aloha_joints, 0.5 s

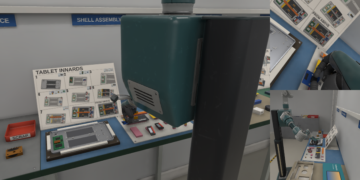R joints 48 50 -88 124 14 -84 97, 428 -128 41, 0 0 -100, 97 -26 0, 2, tips 17 34 106, 18 57 108, 6 44 65, -10 42 58, -22 41 52. Torso joints 760. Base. Camera -290 382 530, 74 -57 -35, -61 -79 0
[0.842, 0.879, -1.531, 2.169, 0.237, -1.464, 1.688, 0.02, 0.017, 0.034, 0.106, 0.018, 0.057, 0.108, 0.006, 0.044, 0.065, -0.010, 0.042, 0.058, -0.022, 0.041, 0.052, 0.760, 0.000, 0.000, 0.000]

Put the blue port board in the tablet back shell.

[0.878, 0.563, -1.523, 1.973, 0.260, -1.586, 1.699, 0.00, 0.017, 0.037, 0.104, 0.019, 0.053, 0.106, 0.006, 0.044, 0.066, -0.010, 0.042, 0.058, -0.021, 0.041, 0.053, 0.760, 0.000, 0.000, 0.000]
